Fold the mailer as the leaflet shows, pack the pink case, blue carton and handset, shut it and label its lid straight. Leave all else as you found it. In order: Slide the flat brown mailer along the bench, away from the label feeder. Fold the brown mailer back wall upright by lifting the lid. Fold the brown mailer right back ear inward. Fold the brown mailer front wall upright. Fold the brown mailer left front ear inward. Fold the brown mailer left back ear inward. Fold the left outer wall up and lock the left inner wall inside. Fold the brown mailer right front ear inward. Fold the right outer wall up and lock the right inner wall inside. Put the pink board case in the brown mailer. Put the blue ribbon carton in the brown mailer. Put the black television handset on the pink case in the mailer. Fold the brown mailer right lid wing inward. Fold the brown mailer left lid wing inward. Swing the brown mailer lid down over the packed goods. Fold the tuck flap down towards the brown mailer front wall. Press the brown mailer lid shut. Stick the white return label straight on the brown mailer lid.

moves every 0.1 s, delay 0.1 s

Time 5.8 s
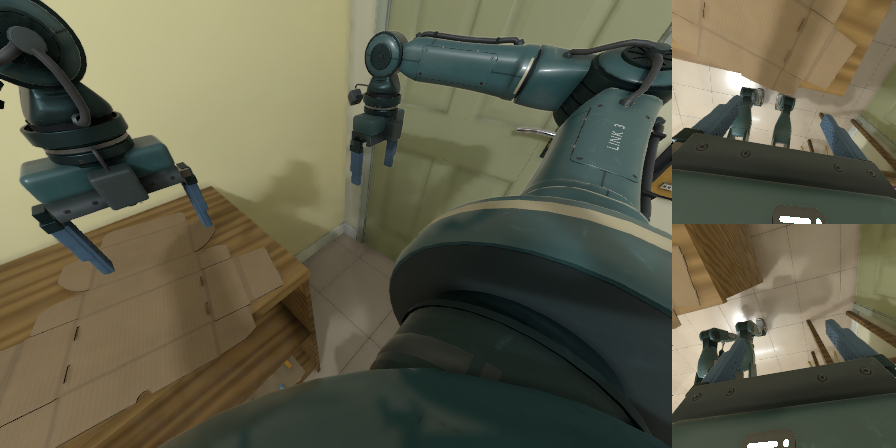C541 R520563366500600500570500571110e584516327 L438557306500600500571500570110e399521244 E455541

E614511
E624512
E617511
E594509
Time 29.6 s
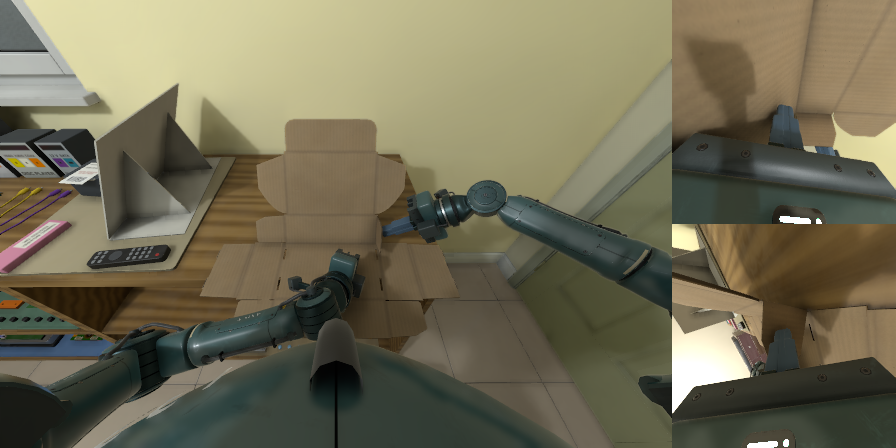C545 R521601343420558515557582489000e614566277 L508614332532550581518413546000e419604274 E500545

R472516504500505501500
R476518508500504500500
R485514508500503500500
R495506505
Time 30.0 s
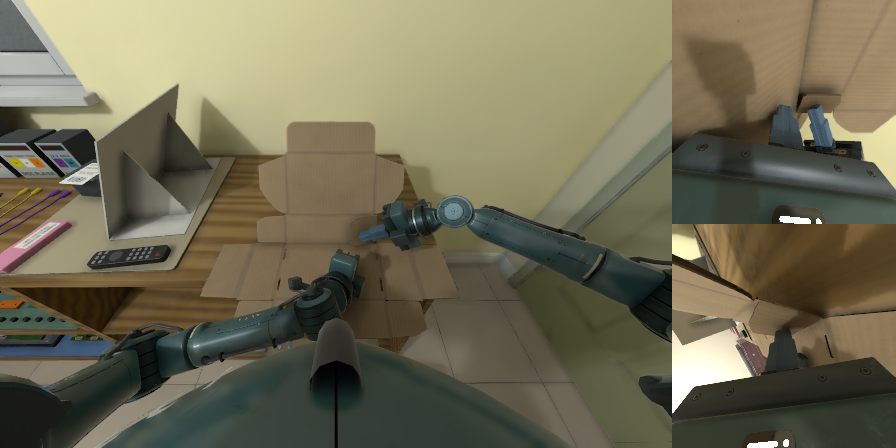C545 R512607345421557520556582486000e610570281 L508614332532550581518413546000e419604274 E500545

R504498500500499500500
R512492496500498500500
R520487494500497500500
R526486494500496500500
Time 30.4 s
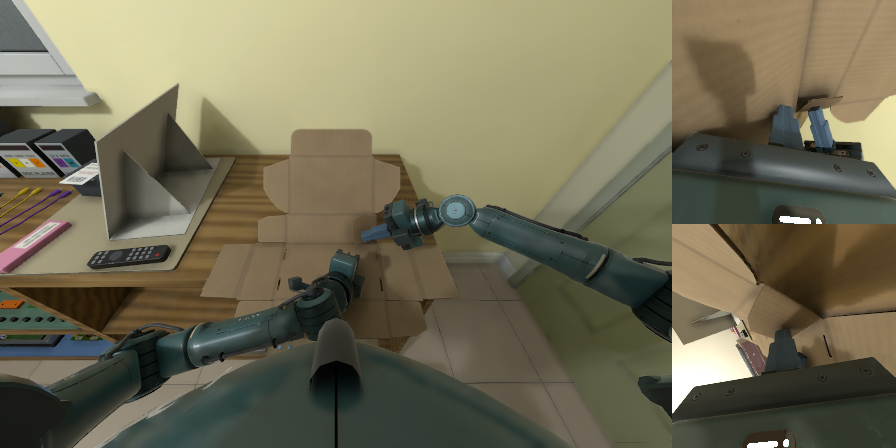C545 R516605344420557518556582487000e612569279 L508614332532550581518413546000e419604274 E500545

R531489498500495500500
R533493502500495500500
R529495503500497500500
R522497503500498500500
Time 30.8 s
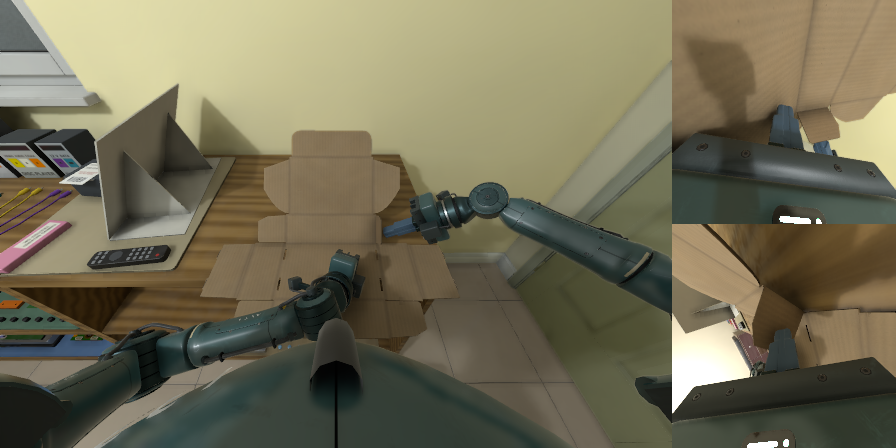C545 R529601344419557514556582491000e616566274 L508614332532550581518413546000e419604274 E500545

R512499502
R504500501
hold
hold
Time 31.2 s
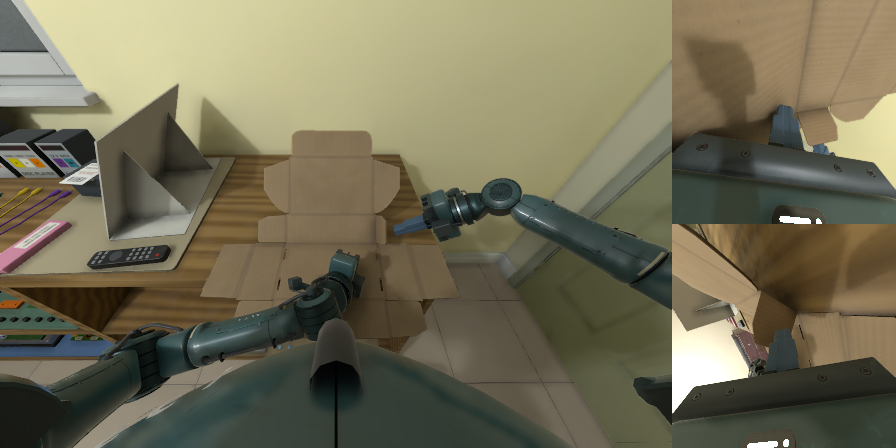C545 R532600344419557513557582492000e617566273 L508614332532550581518413546000e419604274 E500545

hold
hold
hold
R500501501
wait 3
R503493499499499492540
R506484498498498483540
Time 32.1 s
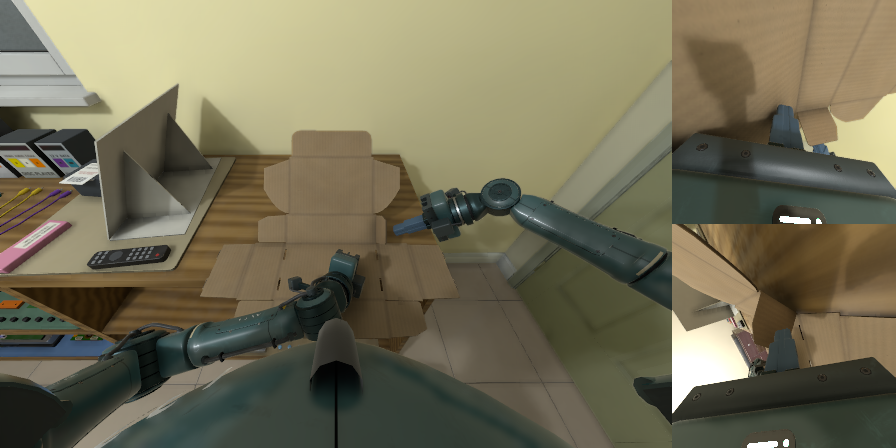C545 R532600344419557513557582492000e617566274 L508614332532550581518413546000e419604274 E500545

R508476497497497477540e497472519
R508475496495496473532e492468525
R505476496495496470500e483472531
R498479496494495470500e473474537
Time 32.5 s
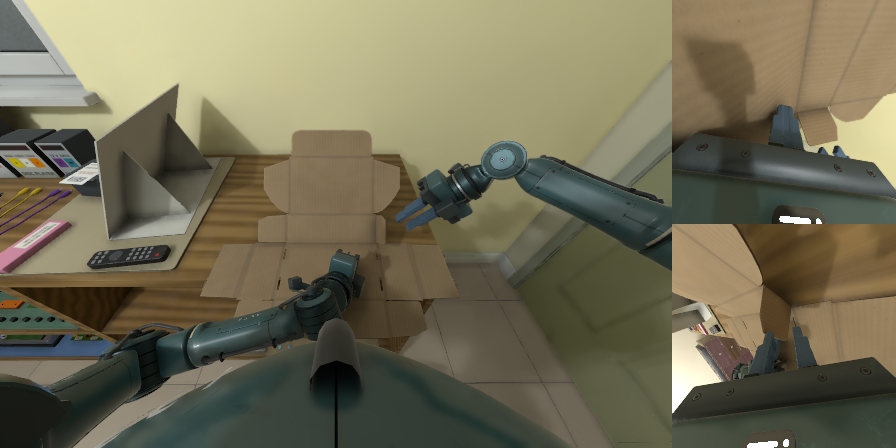C545 R536590342446584505584554492034e613552285 L508614332532550581518413546000e419604274 E500545

R487486497492494471500
R479494497491493473500
R476503496489493477500
R480511497487494482500
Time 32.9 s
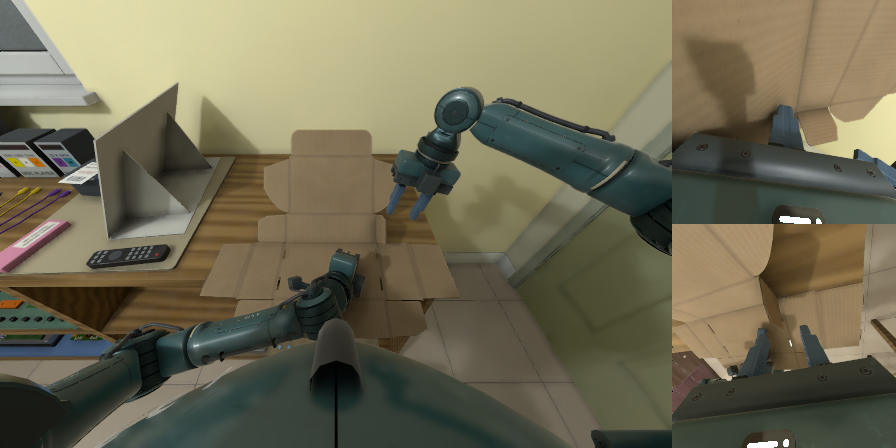C545 R531585341482598494598518496044e599544299 L508613332532550581518413546000e419604274 E500545

R488521498486496490500
R495529498485499497500
R499533498485500500500
R500532498485500500500
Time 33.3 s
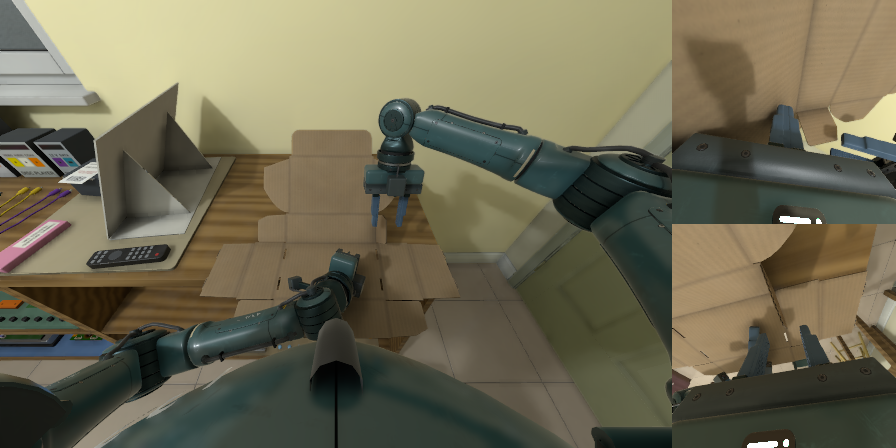C545 R525593340500596472600499500044e583546308 L508613332532550581518413546000e419604274 E500545

R501528498488500500500
R500521498491500501460 L500504498
R500511499495500501460 L499496498498502501500
R499504501498500500460 L496487497498504501500
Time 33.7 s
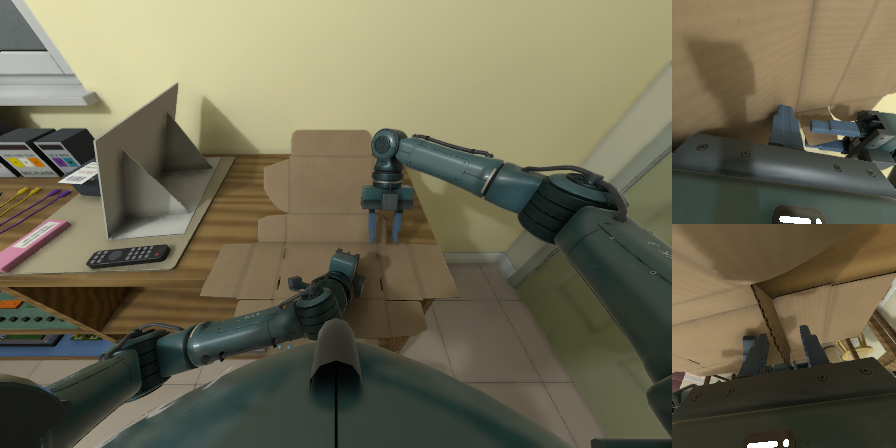C545 R525605339500589453600500500039e575554309 L508613331532550580519414547000e418603274 E500545

R498500501500500500466 L488483494499511501500
R498500500 L480488489499519501500e451474501
R498500500 L476492487499523500500e440465498
R498500500 L476494486499524500500e442460494
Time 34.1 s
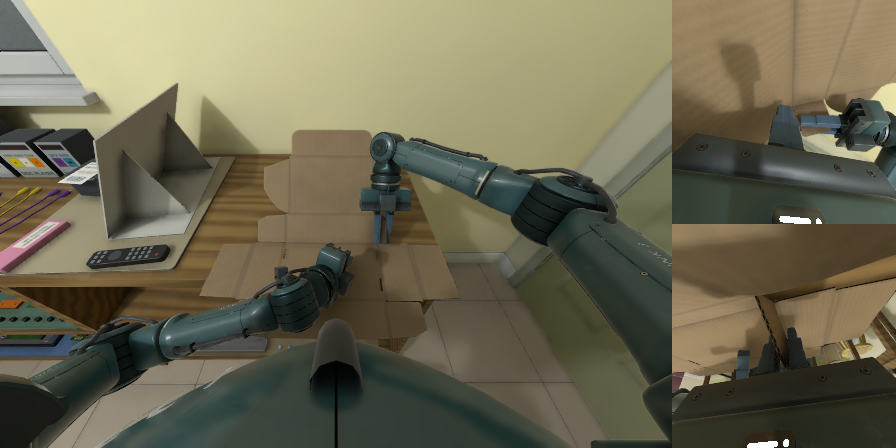C545 R524606339500588453600500500007e575554309 L502608328543552573527415544000e407598275 E500545

L479496488499521500500
R499500500 L484497491499516500500
L491498495499509500500
hold
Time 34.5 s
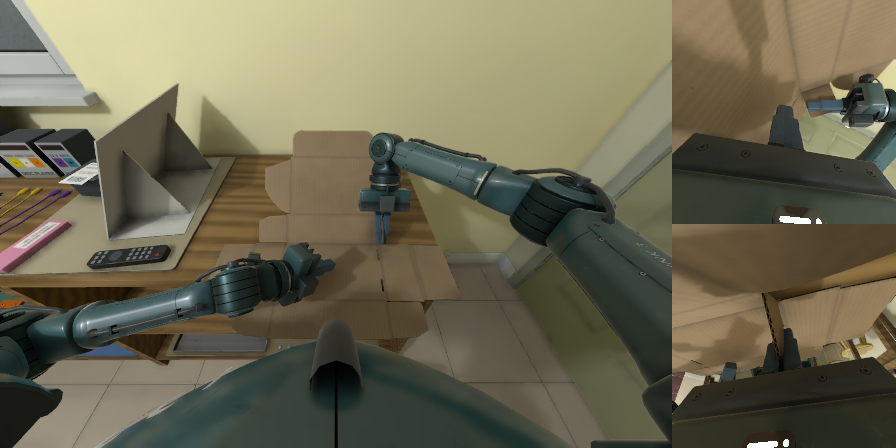C545 R524606339500588453600500500002e574554309 L493606323564553555540415534000e385581272 E500545

hold
hold
R500503498507500500500 L500500500
R500505496515500499500
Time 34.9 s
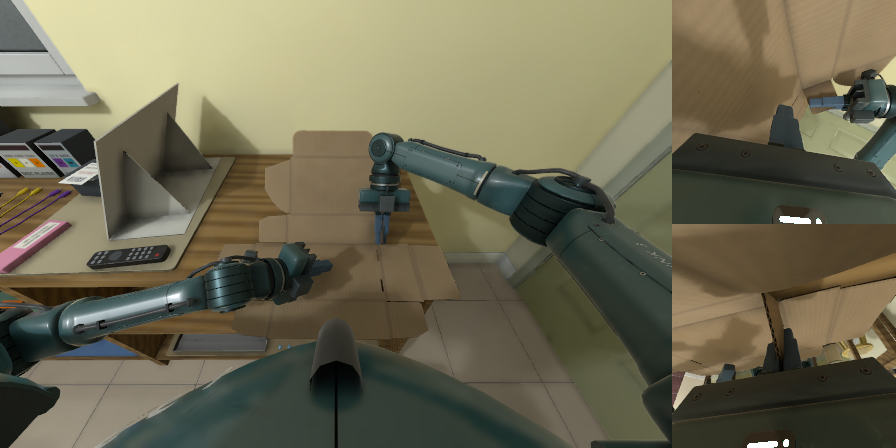C545 R524606339500588453600500500002e574554309 L493606323565553554541415534000e385581272 E500545

R500508494521500499500
R500510494524500500500e531496488
R501511494525499500500
R501512494525499499500
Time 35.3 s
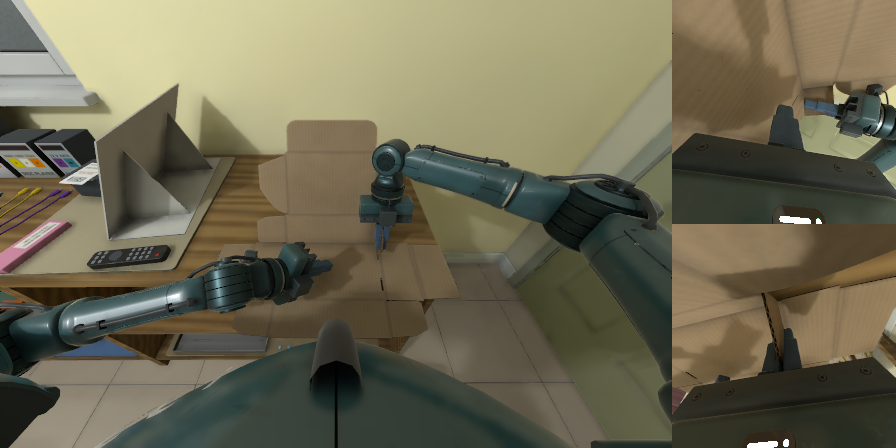C545 R524609337500598483600500500002e586553305 L493606323565553554541415534000e385581272 E500545

R500513495525500499500
R500514495524500499500
R500512496518499500500
R500510498510499500500
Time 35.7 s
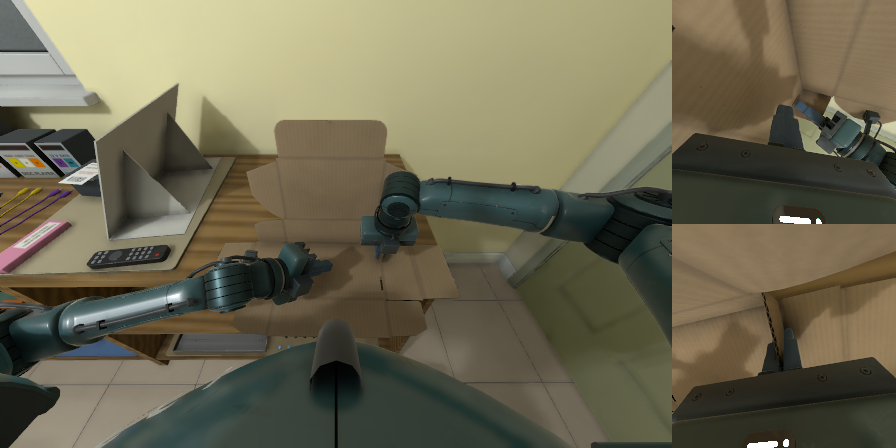C545 R524613335500597524600500500002e595554300 L493606323565553554541415534000e385581272 E500545

R500507499503500500500
hold
hold
hold
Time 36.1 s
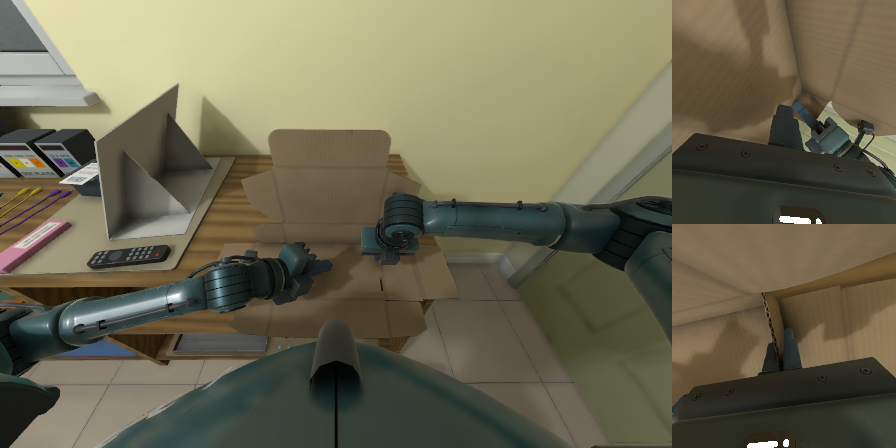C545 R524614335500594534600500500002e597555299 L493606323565553554541415534000e385581272 E500545

R500505501 B499500500
R501505503 B497501500
R501505506 B495501500
R501505508 B493502500
R502505510 B491502499
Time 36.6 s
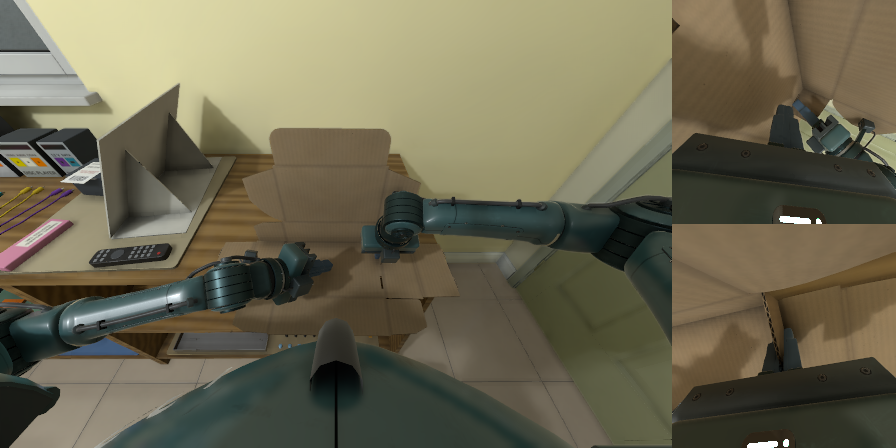C545 R524614336500594534600500500002e597555299 L493606323565553554541415534000e385581273 E500545

R502505512 B489502499
R502506513 B487502499
R503506514 B486503500
R503506515e496497503 B486503500
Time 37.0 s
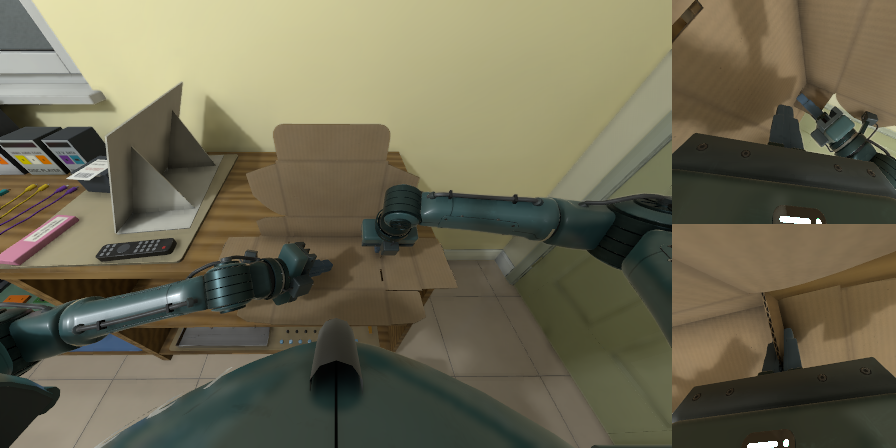C545 R525614342500594534600500500002e596555300 L493606323565553554541415534000e385581273 E500545

R502506515 B486503499
R502506516 B485503499
R503506516 B485503499
R503506516 B485503499
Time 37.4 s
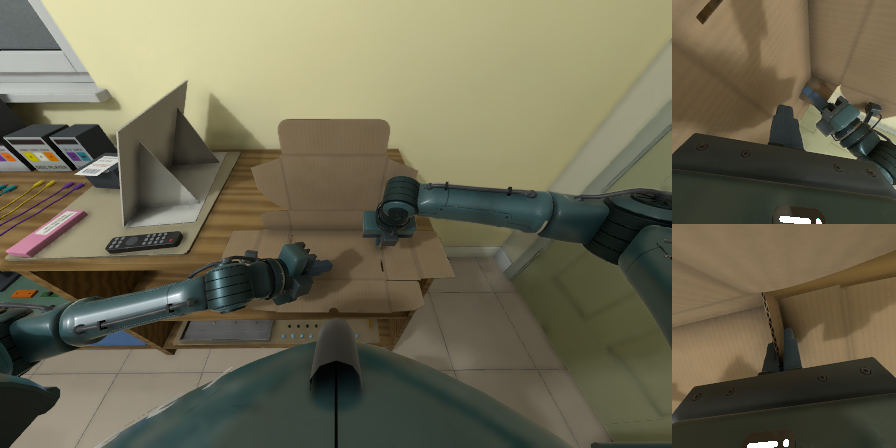C545 R526614349500594534600500500002e594554301 L493606323565553554541415534000e385581273 E500545

R503506515 B486503499
R503506513 B487502500
R502506512498499499500 B489502500
R502506510 B490502499
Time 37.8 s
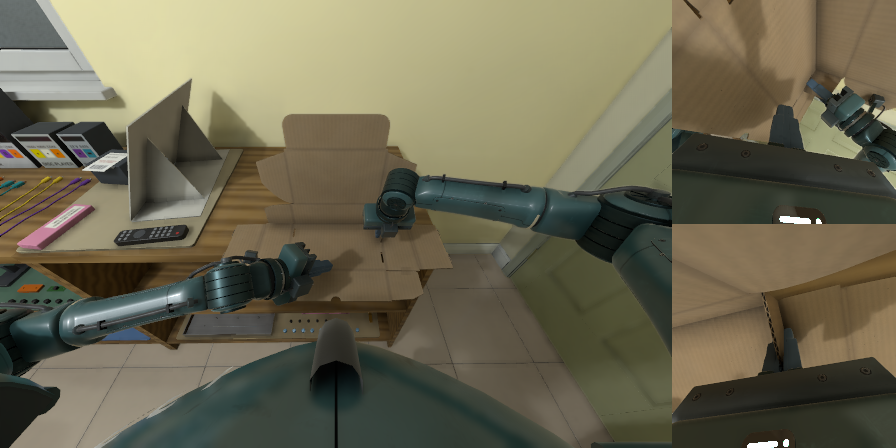C545 R527614354500594534600500500002e593554302 L493606323565553554541415534000e385581273 E500545

R502506509 B492502499
R502506507 B494501500
R501506505 B495501500
R501506503
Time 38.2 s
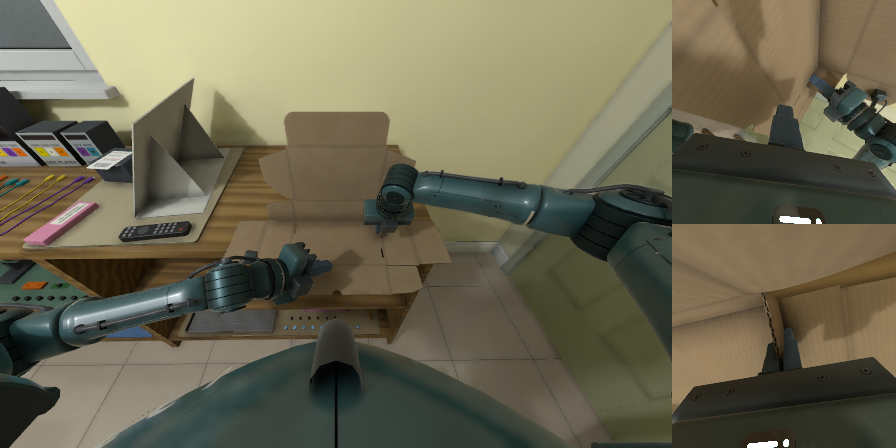C545 R527614358500594534600500501002e592554303 L493606323565553554541415534000e385581273 E500545

hold
hold
hold
hold
R500504501500500500500 L507502486
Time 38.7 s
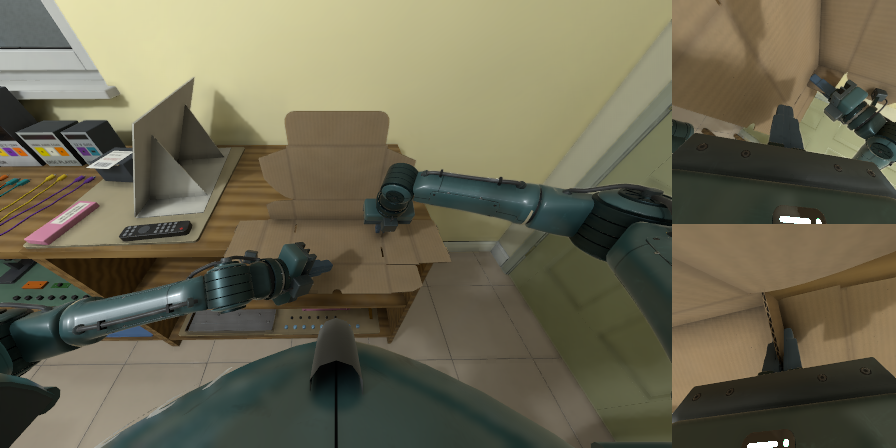C545 R527614358500594534600500501002e592554302 L493606323565553554541415534000e385581272 E500545

R500508500 L513504471
R500512500 L516512464
R500516500 L515523465500499500500e513527482
L510540479e509522478
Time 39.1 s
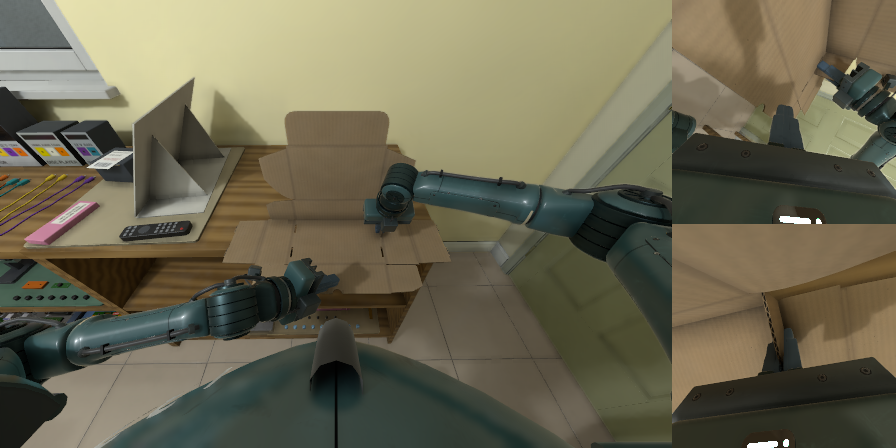C545 R527614358499594534600500501002e592554303 L498610311565553554541415534000e390591267 E500545

L505552495500500500500e505516479
L503542510
L505521520
L506503521
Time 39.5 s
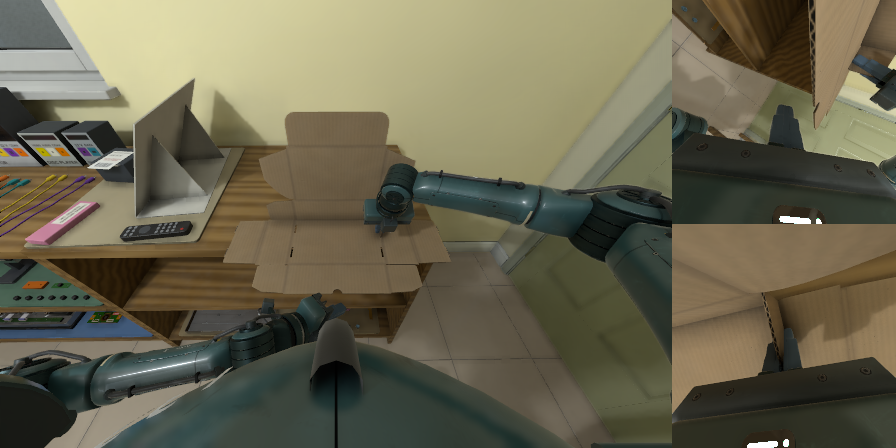C545 R527615359499594534600500501002e592554303 L501627309565553555540415534000e392595262 E500545

L504490516499500501500
L502480507498501503500
L501474500497501503500e499488520
L500472501497501503500
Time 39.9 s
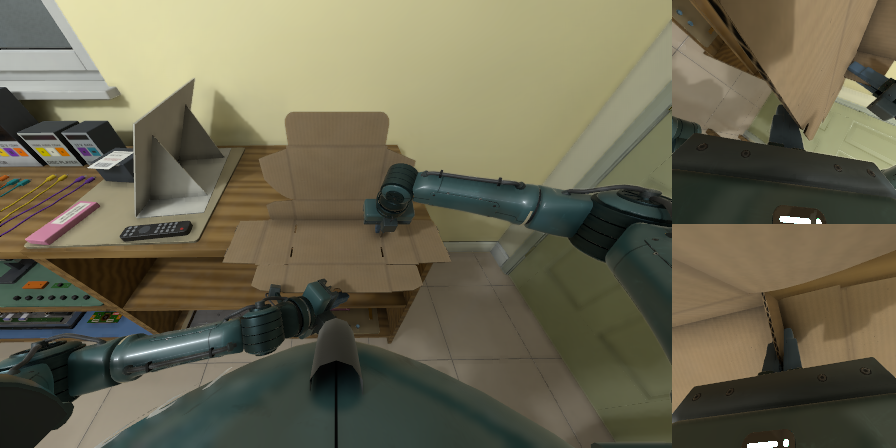C545 R527615359499594534600500501002e592554303 L502623315564555554542416535000e395594268 E500545

L500472504496501504500
L501471509496501505500
L501472513496502505500
L501475518496502504500
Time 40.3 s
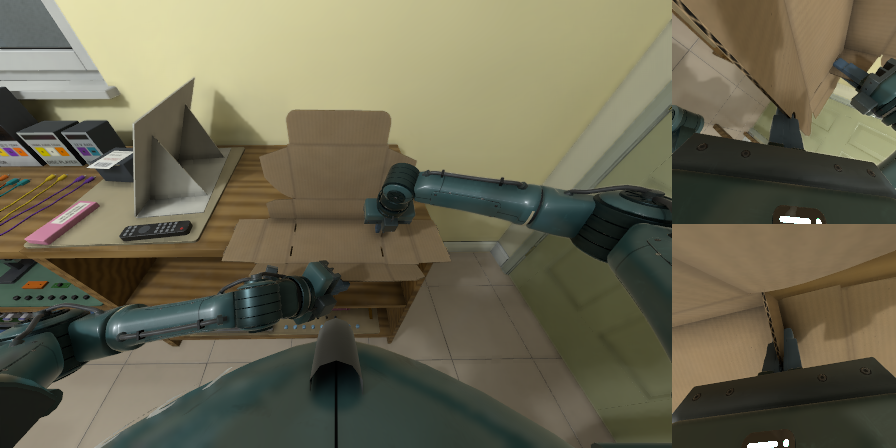C545 R527614358498594534600502501002e592554302 L502611316561562550548421539000e396588278 E500545

L501478522497501503500e506479524
L501483525
L501487528
L500495530501500500500
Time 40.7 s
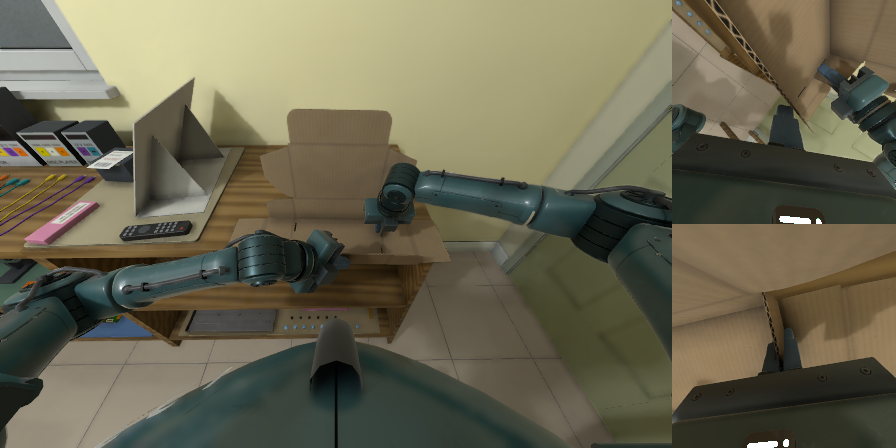C545 R527614359498594534600502501002e592554302 L502602324558567546553426542000e398580288 E500545

L499502531
L499507528
L499509524
L499510517500499501500
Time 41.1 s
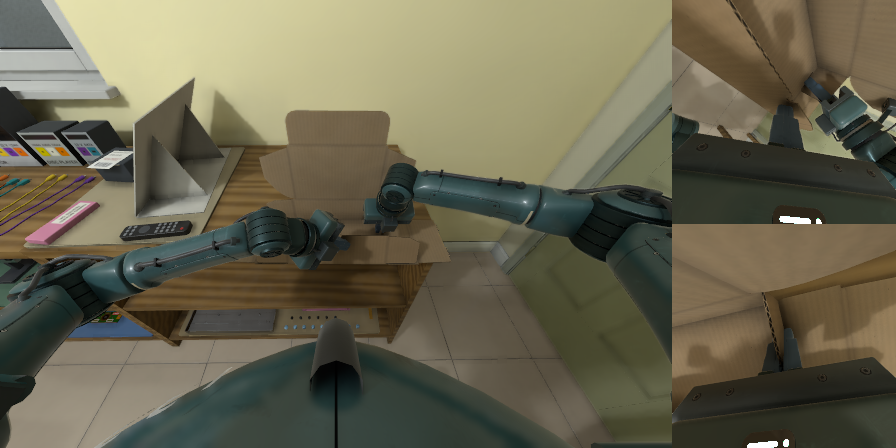C545 R527614359500594534600500501002e592554303 L503602336559567546553426541000e400578291 E500545

L499508511499499501500
L499507508499500501500
L499507507499500502500e501497503
L499507506e501497503
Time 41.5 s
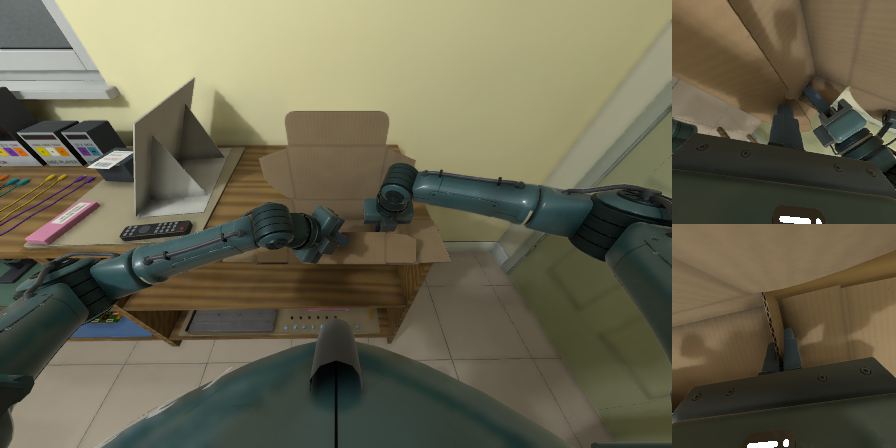C545 R527614359500594534600500501002e592554303 L503604340558568545554427542000e401577292 E500545

L499508507499499502500
L499509508
L499510508
L499510507499499501500
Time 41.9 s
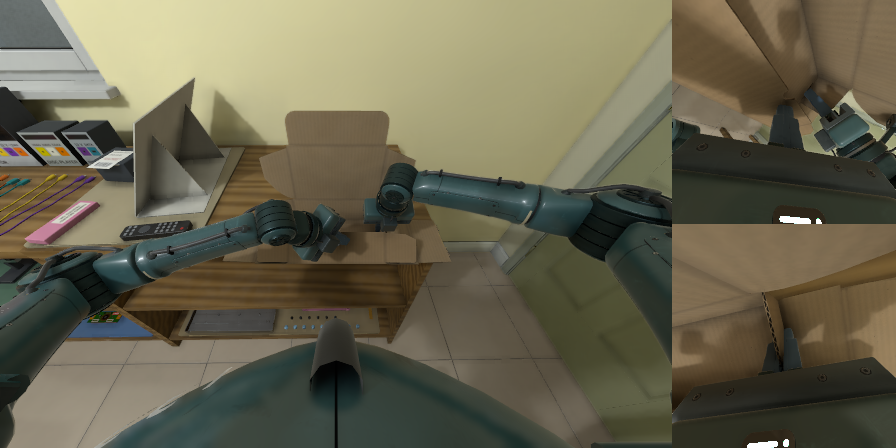C545 R527614359500594534600500500002e592554303 L503605341557570544555428543000e402576293 E500545

L499509507499499502500
L499509506
hold
hold
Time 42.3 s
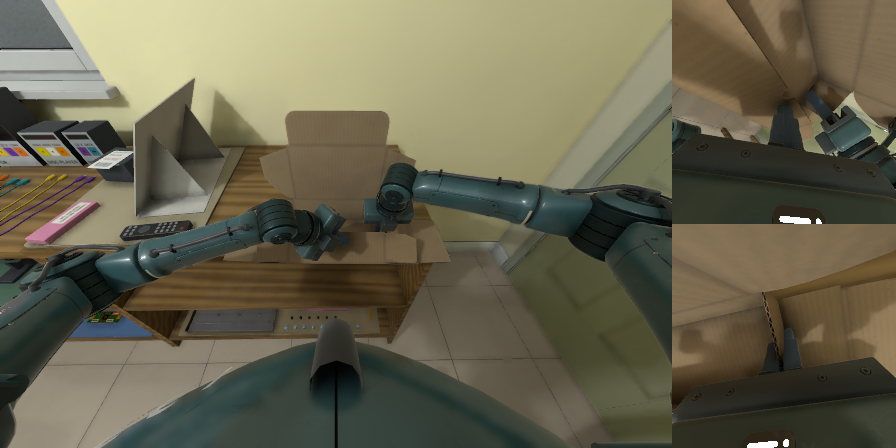C545 R527614359500594534600500500002e592554303 L503605342556571543556429544000e402576293 E500545

hold
hold
L499506504
L499501499501499499500
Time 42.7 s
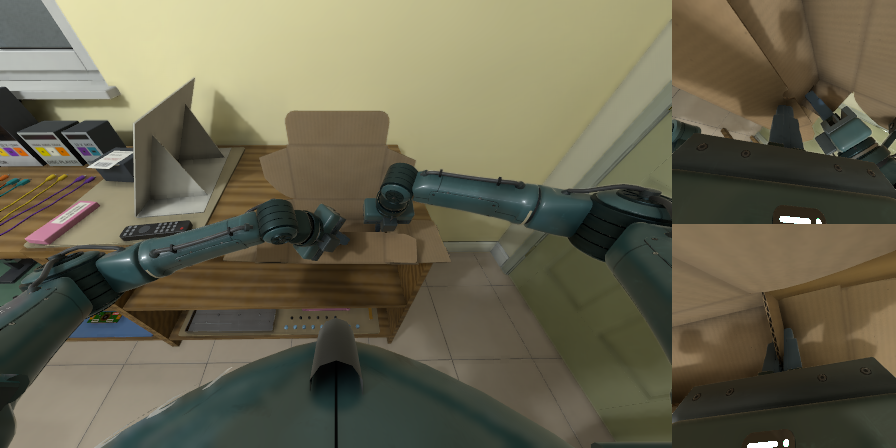C545 R527614359500594534600500500002e592554303 L503606342556571543556429544000e402576293 E500545

L499495493503499497500
L499491484502500497500
L499490476501500498500
L500496472
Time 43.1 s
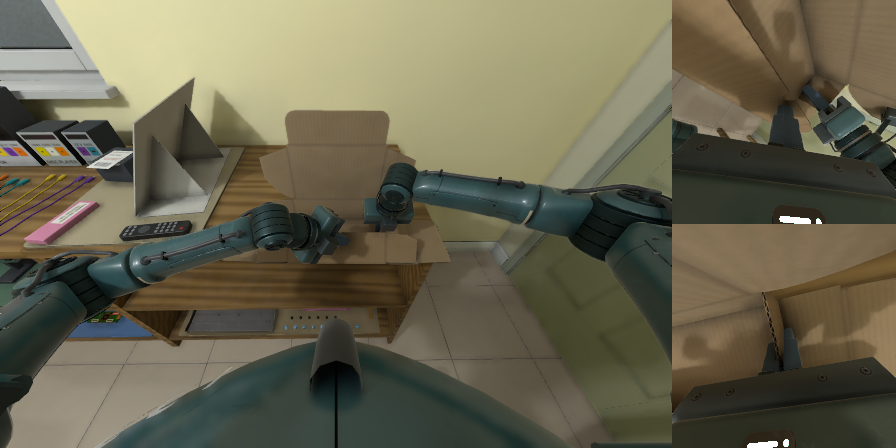C545 R527614359500594534600500500002e592554303 L503602337558567546553426541000e400577291 E500545

L500502471
L500507475e496506492
L500508482e497504494
L500506491
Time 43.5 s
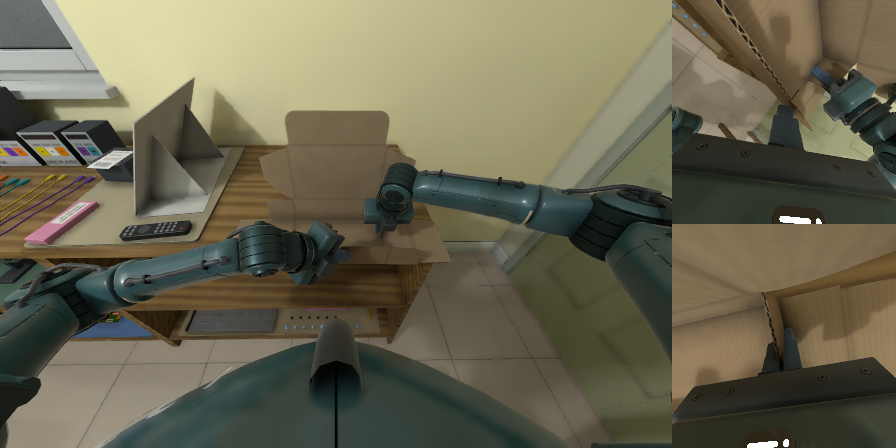C545 R527614359500594534600500500002e592554303 L502601325558567546553426541000e398580288 E500545

L500503498
hold
hold
hold
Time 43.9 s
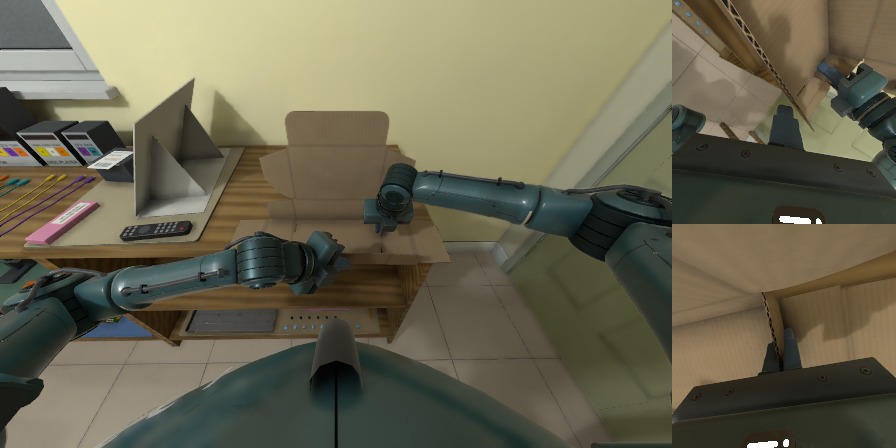C545 R527614359500594534600500500002e592554303 L502603322558567546553426541000e398580287 E500545

hold
L501502502
hold
L500502502
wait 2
L486501501498507504500
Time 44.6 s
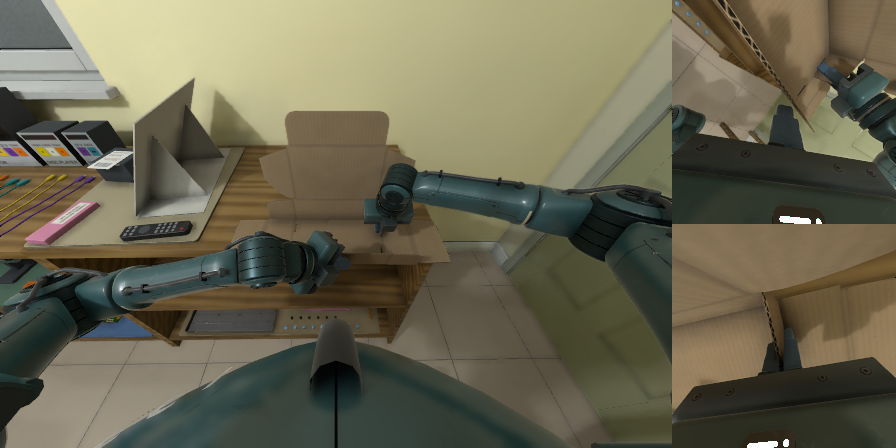C545 R527614359500594534600500500002e592554303 L503603322558567546553426541000e398581287 E500545

L471500501495514508500
L458499501494520511500
L451499500494524511500
L449501500496524503500
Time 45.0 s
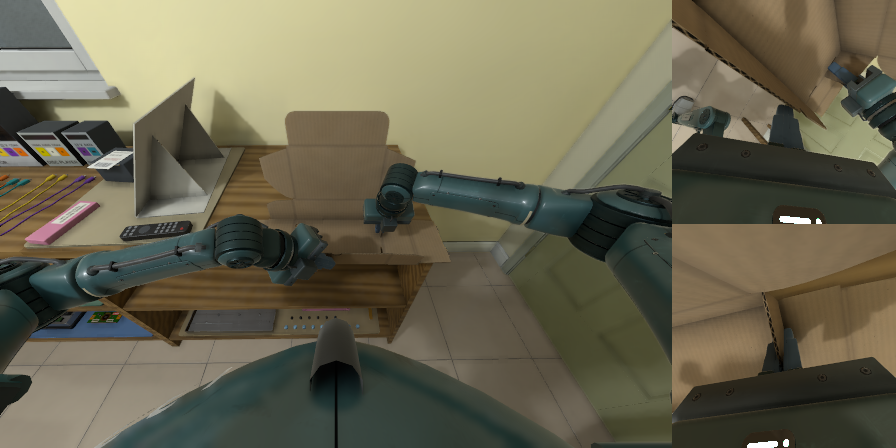C545 R527614359500594534600500501002e592554303 L491603322558575531567434534000e388570285 E500545

L450503501498522495500
L451505501500521491500
L453506501501520488500e481499465
L459508503502516489500e490504476
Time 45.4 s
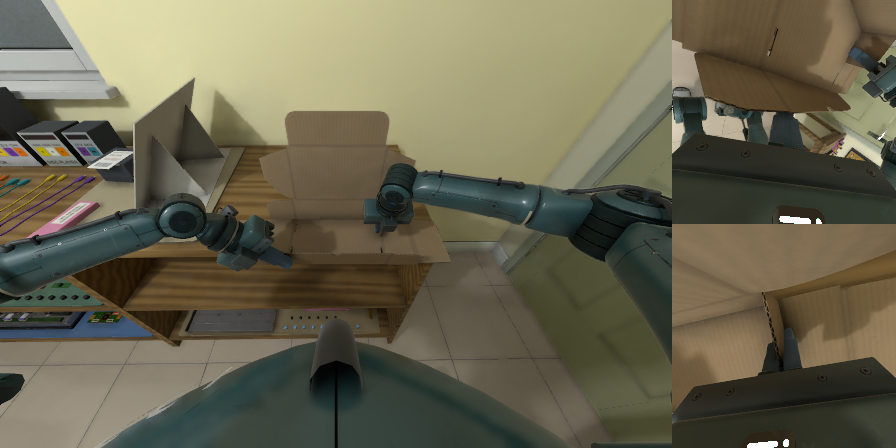C545 R527614359500594534600500501002e592554303 L469603322567574509573433511000e374560271 E500545

L469510505501511494500
L482506514
L494498526500500501500
L505493532500496501500
